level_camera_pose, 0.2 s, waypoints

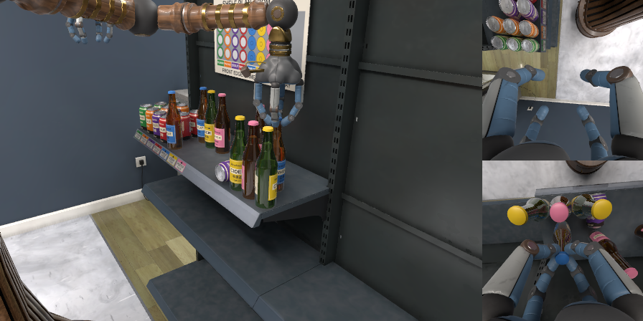R 105 281 994, 0 100 0, 24 0 97, 20, tips 0 -20 178, 18 0 179, 0 20 178, -21 0 179. L -613 99 1544, 0 100 0, -7 0 -100, 100, tips 0 60 179, 59 0 179, 0 -60 179, -59 0 179. Base. Camera 502, 0 38 92, 100 -1 0
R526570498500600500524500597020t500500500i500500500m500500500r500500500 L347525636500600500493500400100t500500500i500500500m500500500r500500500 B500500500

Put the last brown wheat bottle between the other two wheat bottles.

R526567499500600500524500597004t500519489i471500481m500471482r530500481 Lt500499500
